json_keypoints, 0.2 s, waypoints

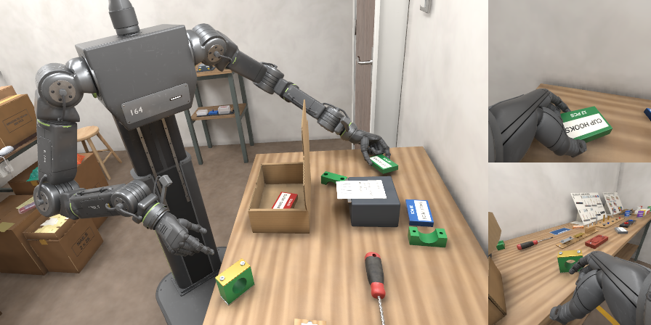R 436 -68 74, 17 69 -71, 97 -25 0, 42, tips 13 2 104, 13 76 105, 5 37 62, -8 34 56, -17 33 50. L 450 540 25, 69 -26 -68, -35 -94 1, 31, tips 12 -8 104, 13 -67 105, 5 -37 59, -8 -34 53, -17 -33 48. Base. Camera 990 -218 589, -77 40 -50, 54 83 -16
{"right": {"points": [415.2, -150.2, 158.4, 406.0, -60.4, 73.6, 465.9, -75.6, 73.4], "thumb": [13.0, 2.1, 104.4], "index": [12.9, 76.3, 105.3], "middle": [5.0, 36.8, 62.2], "ring": [-8.0, 33.8, 55.5], "little": [-17.4, 33.0, 50.4]}, "left": {"points": [367.3, 571.2, 106.6, 440.7, 515.7, 25.5, 458.5, 563.6, 25.0], "thumb": [12.2, -8.3, 104.5], "index": [12.6, -67.1, 105.1], "middle": [5.1, -36.8, 59.2], "ring": [-8.1, -33.7, 52.9], "little": [-17.5, -32.9, 48.0]}, "base": [0.0, 0.0, 0.000]}

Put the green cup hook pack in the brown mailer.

{"right": {"points": [414.4, -150.3, 158.6, 405.1, -60.4, 73.8, 465.3, -75.7, 73.7], "thumb": [12.9, 2.3, 104.4], "index": [13.2, 76.8, 105.3], "middle": [5.0, 36.8, 62.3], "little": [-17.5, 32.4, 50.3]}, "left": {"points": [297.3, 579.4, 112.3, 379.5, 510.9, 54.9, 397.6, 542.1, 54.9], "thumb": [13.6, -24.9, 102.4], "index": [14.5, -51.8, 102.3], "middle": [5.1, -36.8, 56.2], "ring": [-8.1, -33.7, 50.9], "little": [-16.9, -32.9, 46.5]}}
